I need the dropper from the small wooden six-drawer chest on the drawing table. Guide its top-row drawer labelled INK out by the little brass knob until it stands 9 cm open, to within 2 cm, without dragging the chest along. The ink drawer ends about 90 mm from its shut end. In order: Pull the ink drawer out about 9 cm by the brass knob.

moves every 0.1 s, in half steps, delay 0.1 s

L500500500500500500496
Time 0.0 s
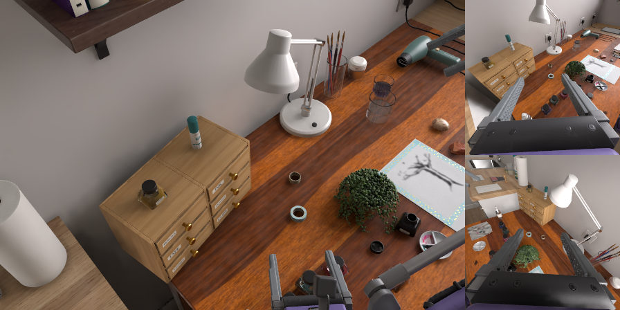C549 R600645434412547493492499600080e709611350 L518663332498544590600498503080e612611315

L498506514498496498500
L494516535494490497487
L492528564489482495500
L489538586487474492492
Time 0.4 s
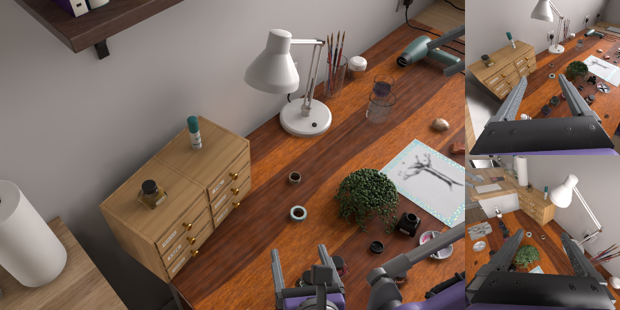C549 R600645434412547493492499600080e709611350 L517664335496545589600497506067e614611316

L487544601485468490500
L483548603485466492491
L483550601485466492500
L481550599485466492492
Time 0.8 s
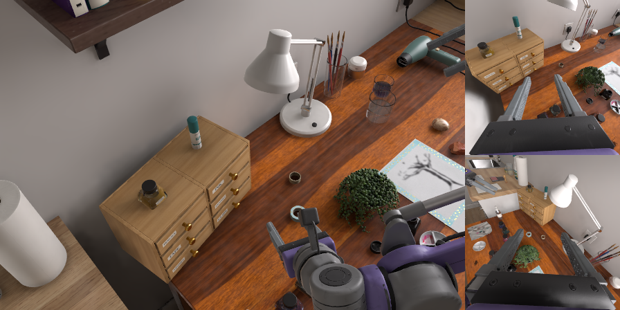C549 R600645434412547493492499600080e709611350 L514673355481555581596492527050e624609320

L479550600487464494500
L478550598487464496494
L476552596489464495500
L472556594489462495500
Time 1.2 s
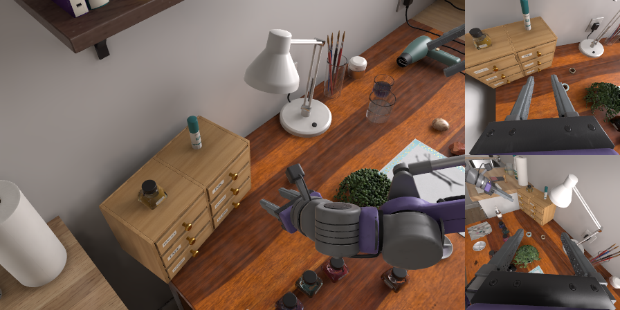C549 R600645434412547494492499600080e709611350 L509686379464565567584491554036e627609320

L469554589492464497500
L468552579494468499500
L469544560494474499500
L475536540496480499500
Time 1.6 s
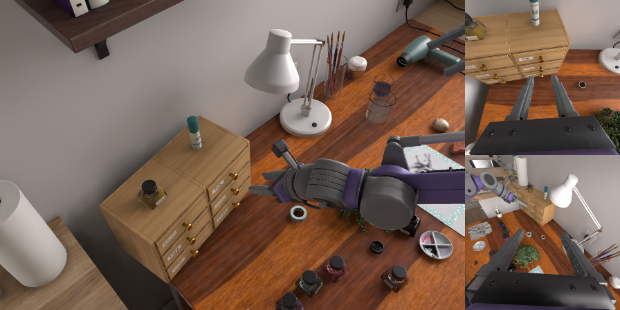C549 R600645434412547494492499600080e709611350 L503696395452569554569493572036e619610323

L482522520498488500500
L493510509
hold
hold
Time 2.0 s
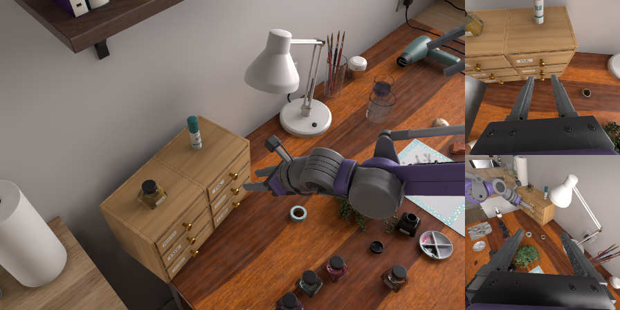C549 R600645434412547493492499600080e709611350 L499701401447570548562494578036e613612327

L498502500
L491510507
L480520515
L471528526
L466534531
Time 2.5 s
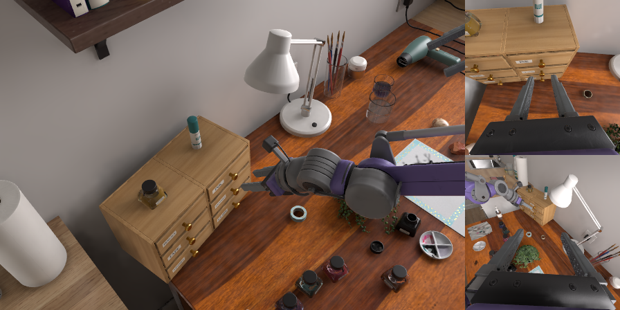C549 R600645434412547493492499600080e709611350 L497703402447570548562494578036e611613328

L466530531
L471522524
L478512517
L485506512
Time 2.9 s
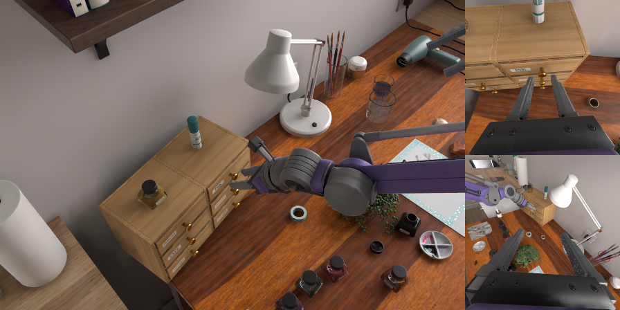C549 R600645434412547493492499600080e709611350 L490709408447570548562494578036e602618334

hold
hold
L500500500500500498464
hold
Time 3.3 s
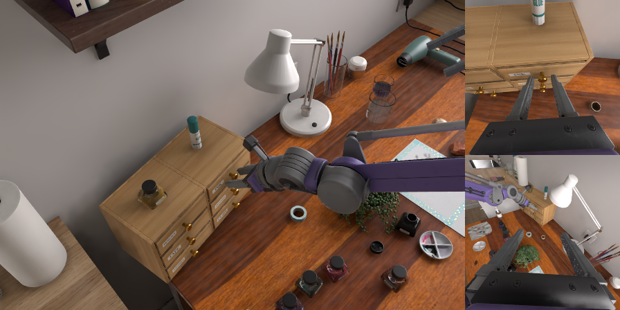C549 R600645434412547493492499600080e709611350 L488710410447570548562494578036e600619335

hold
hold
hold
hold
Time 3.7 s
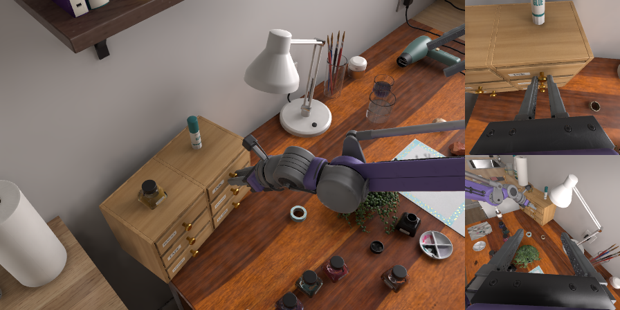C549 R600645434412547493492499600080e709611350 L488710410448571548562493578018e600619335

L502500498
L507500493
L516500486
L529500476
L538500469
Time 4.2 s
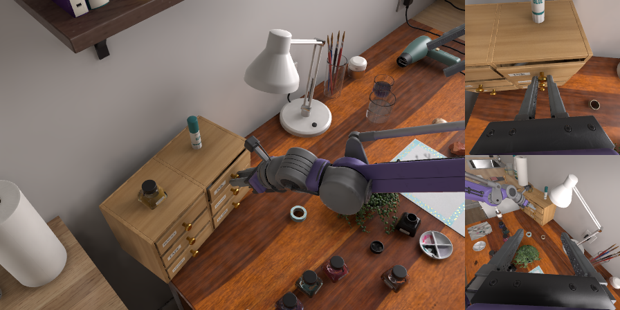C549 R600645434412547493492499600080e709611350 L490710409448571548562493578018e601618334

L545500462
L549500459
L547500462
L538500467
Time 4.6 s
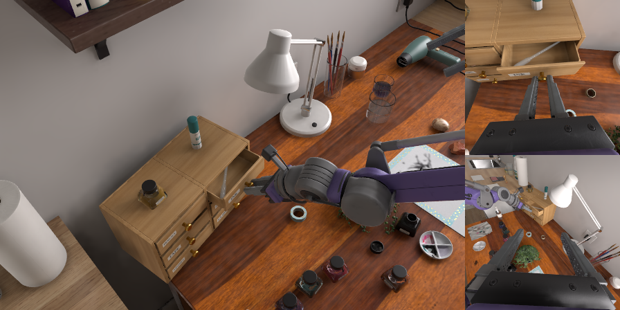C549 R600645434412547493492499600080e709611350 L499710402448571548562493578018e609614330

L527500476
L516500486
L507500493
hold
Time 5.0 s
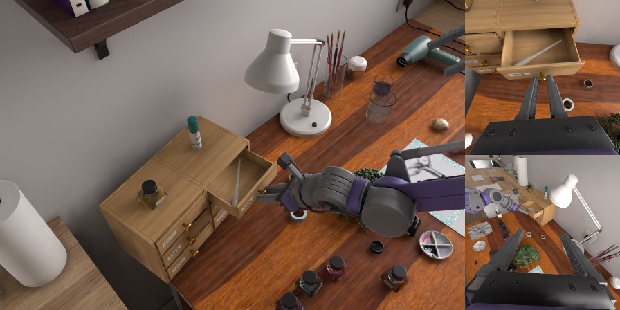C549 R600645434412547493492499600080e709611350 L506710397448571548562493578018e614612326

hold
L498500500498498500514
hold
hold
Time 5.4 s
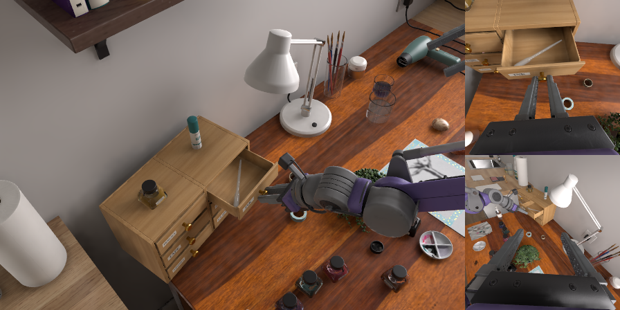C549 R600645434412547493492499600080e709611350 L506710396448571547562494578018e615612326

hold
L502498498500500500512
L515488488
L527476476500500500520
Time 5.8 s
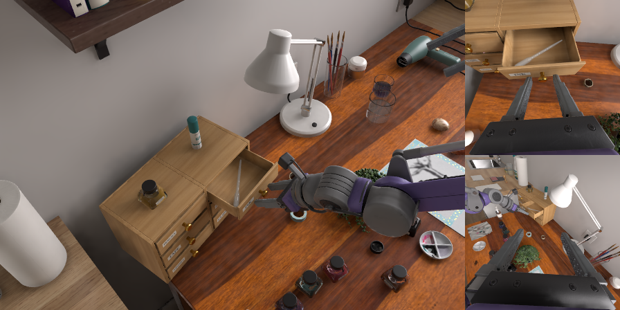C549 R600645434412547493492499600080e709611350 L506710396448571547562494578044e615612326

L538462467
L544450462500500502522
L542440462
L536436465
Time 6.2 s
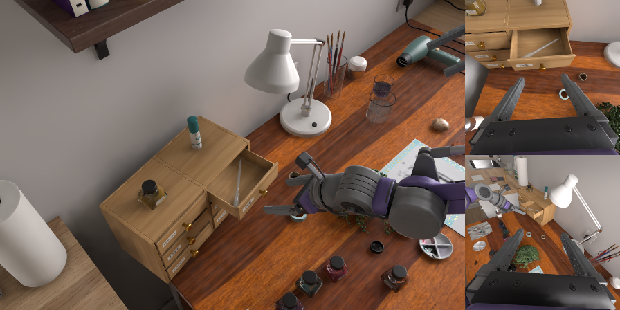C549 R600645434412547493492499600080e709611350 L515701389447571547562494578080e626609320

L527446474
L518462484
L509480491
hold
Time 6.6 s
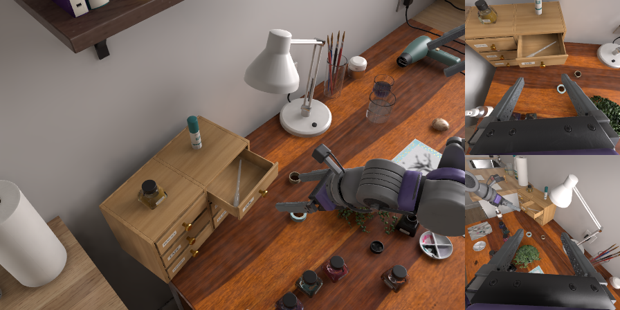C549 R600645434412547493492499600080e709611350 L520690384447571547562494578080e639608313

hold
hold
hold
hold
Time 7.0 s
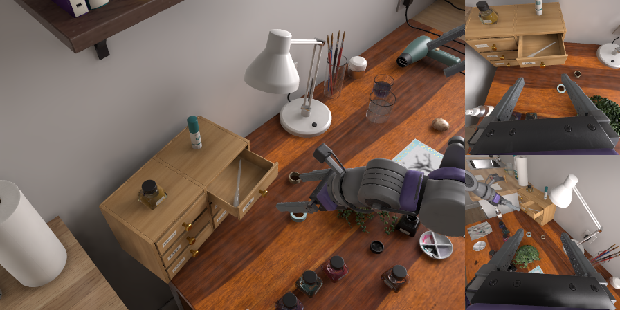C549 R600645434412547493492499600080e709611350 L520690384447571547562494578080e640608313

hold
hold
hold
hold
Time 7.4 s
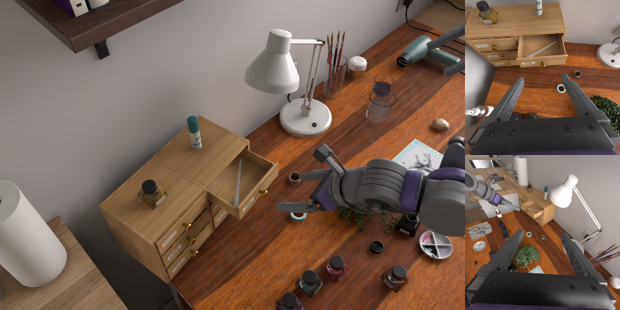C549 R600645434412547493492499600080e709611350 L520690384447571547562494578080e640608313

done
